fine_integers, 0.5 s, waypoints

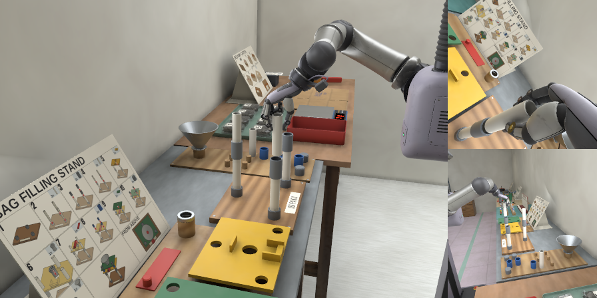R 435 95 278, 0 0 -100, 98 18 0, 18, tips 13 23 104, 20 55 106, 6 53 105, -8 35 47. Base. Camera 262 1096 617, 28 -89 -37, -95 -30 -1
43509,9501,27836,20060,24154,52,1843,1343,2306,10439,2032,5543,10579,550,5274,10532,-814,3545,4743,0,0,0

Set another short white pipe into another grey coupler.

43746,9391,26711,20058,24153,51,384,1476,3716,10034,1893,4781,10366,512,4590,10257,-812,3506,4737,3,11,0
